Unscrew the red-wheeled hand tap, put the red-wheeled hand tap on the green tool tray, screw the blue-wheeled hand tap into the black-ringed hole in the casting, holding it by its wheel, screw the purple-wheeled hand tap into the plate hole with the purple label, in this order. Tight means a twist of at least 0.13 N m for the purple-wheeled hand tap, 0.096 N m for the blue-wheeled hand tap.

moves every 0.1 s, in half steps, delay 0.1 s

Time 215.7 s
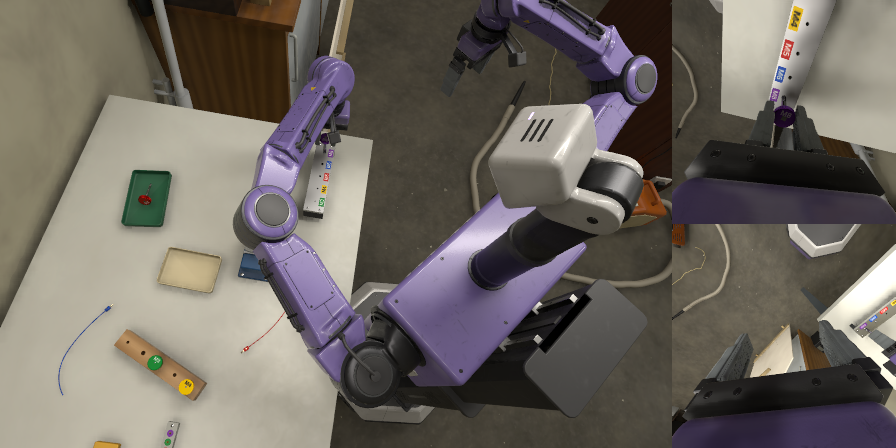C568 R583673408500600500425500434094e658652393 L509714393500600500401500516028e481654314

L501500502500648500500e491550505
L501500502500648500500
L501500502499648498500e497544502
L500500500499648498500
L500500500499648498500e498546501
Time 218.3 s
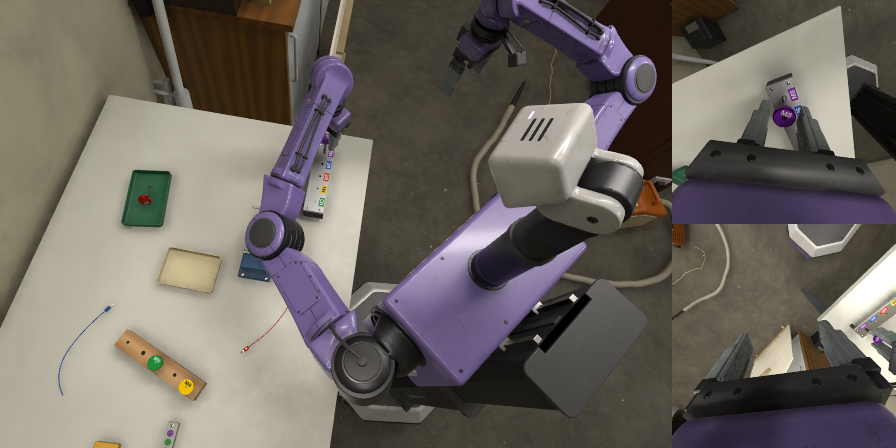C568 R583673408500600500425500434094e658653393 L509714393500600500576500435039e483684316

L499500498500408500500
L499500498500372500500e486470496
L499498498500356500500
L500498500500352500500e489464497
L500498500500352500500
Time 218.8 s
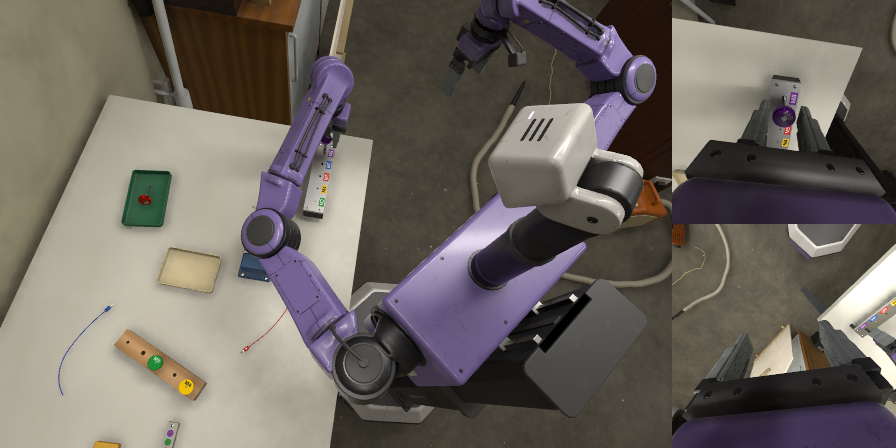C568 R583673408500600500425500434094e658653393 L509715393499600500599501489039e482679316

L500500500500352500500e491462496
L500500500502352499500
L499500498502352499500e492462498
L500498500502352499500
L500498500500352500500e499464498
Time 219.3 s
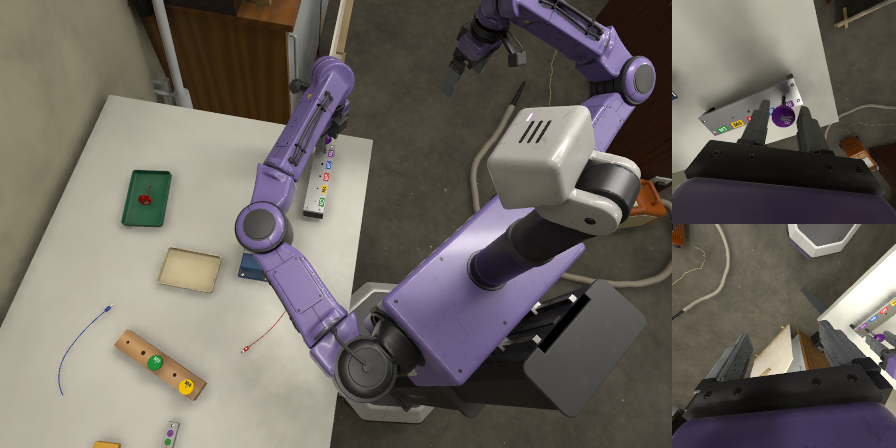C568 R583673408500600500425500434094e658653393 L509715393500600500560500580039e479671315

L500500500500352500500
L498500501500352500500e502460496
L499500498500352500500e502460496
L499498498500352500500
L499498498500352500500e507456496
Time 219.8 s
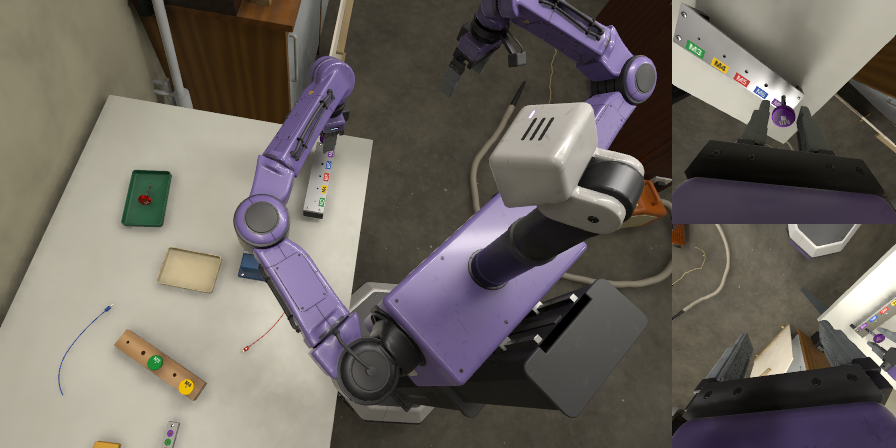C568 R583673408500600500425500434094e658653393 L509715393499600500461500592039e479663314

L500498500502352499500e508458498
L500500500502352499500
L500500500502352499500e511462498
L500500500500352500500
L500498500499352498500e518462499
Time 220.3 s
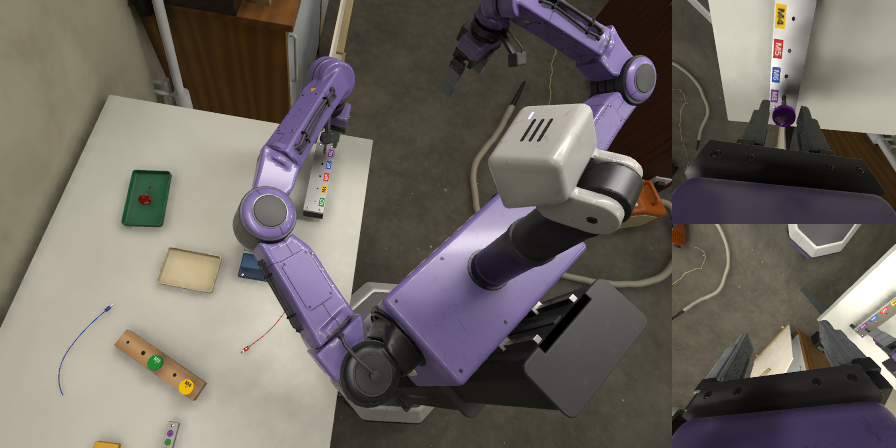C568 R583673408500600500425500434094e658653393 L509715393499600500401499513039e481654314

L500498500499350498500
L500498500500350500500e521460497
L500500500500352500500
L500500500500352500500e524462498
L499500498500352500500
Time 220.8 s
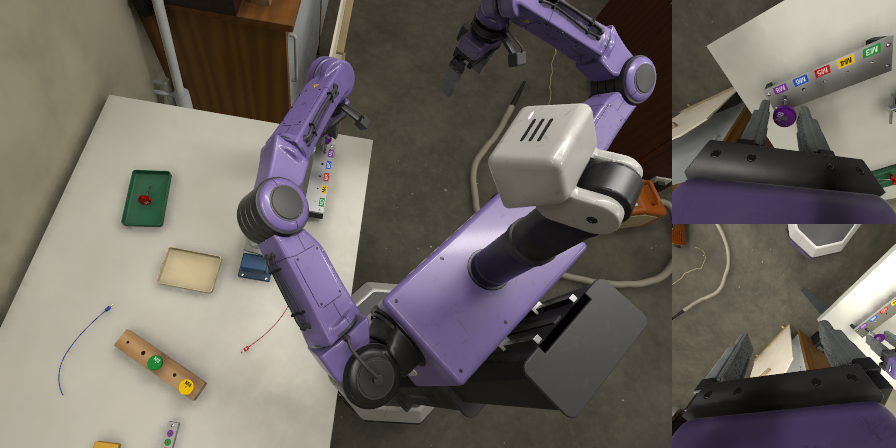C568 R583673408500600500425500434094e658653393 L509714393500600500440500420039e486646314

L499498498500352500500e530462499
L500498500501360502500
L500498500501398502500
L500500500501444502483
hold
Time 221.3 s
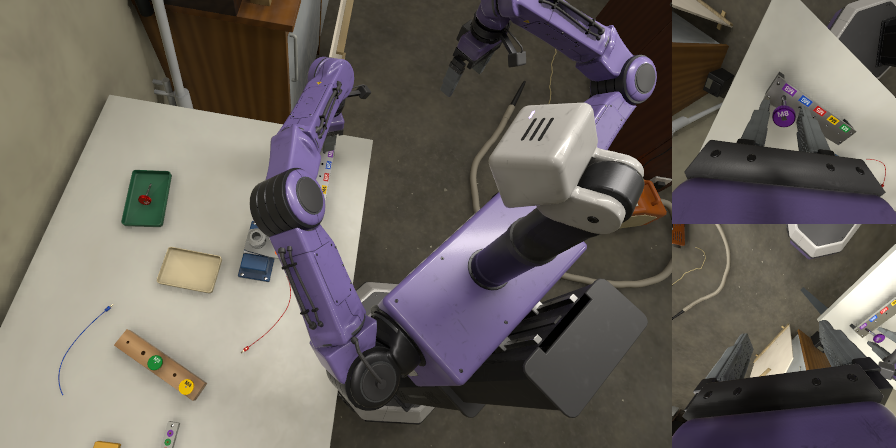C568 R583673408500600500425500434094e658652393 L509714393500600500533500406039e492638314

hold
hold
L497500499500508500500
L498500501500546500492e483516498
L500500500500590500500
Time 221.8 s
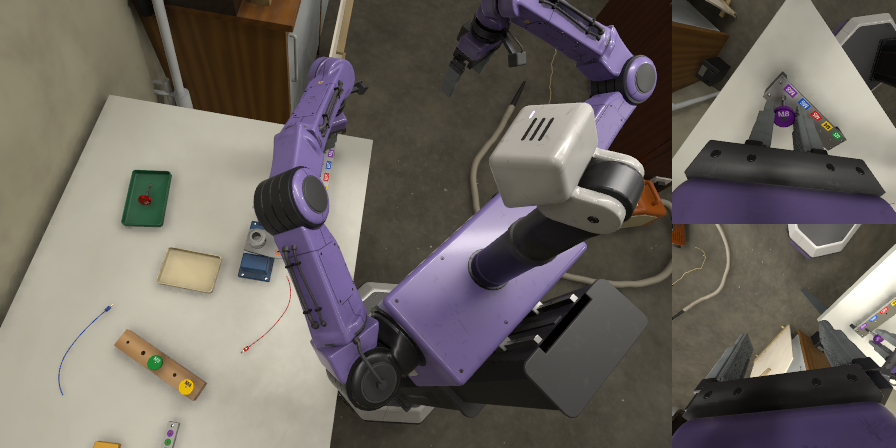C568 R583673408500600500425500434094e658652393 L509714393500600500541500409029e493637314

L500500500500626500500e464536498
L500500500501642497500
L498500501499648498500e464544498
L498500501499648498500
L498500501500648500500e472544500
